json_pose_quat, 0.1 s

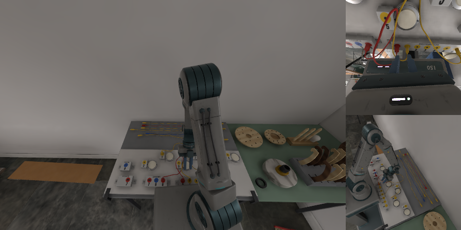R 265 40 121, -59 7 -80, 1 -100 -9, 20. Base. Camera 5 144 784, 72 -5 -69, -7 -100 0
{"arm": {"position": [0.265, 0.040, 0.121], "rotation": [0.041, -0.949, -0.019, 0.311], "gripper": 0.020}, "base": [0.000, 0.000, 0.000]}

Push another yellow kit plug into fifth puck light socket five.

{"arm": {"position": [0.285, 0.061, 0.141], "rotation": [0.067, -0.959, -0.080, 0.262]}}
